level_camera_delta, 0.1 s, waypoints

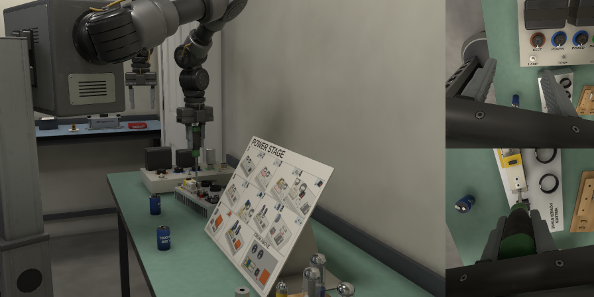R -90 284 1513, 0 100 0, 87 0 49, 29. L -295 179 1730, 0 100 0, 100 0 8, 60. Base. Camera 490, 0 19 98, 100 1 0

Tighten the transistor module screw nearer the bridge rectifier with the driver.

R499500500500437500471 L500500500499499500500 B500500500
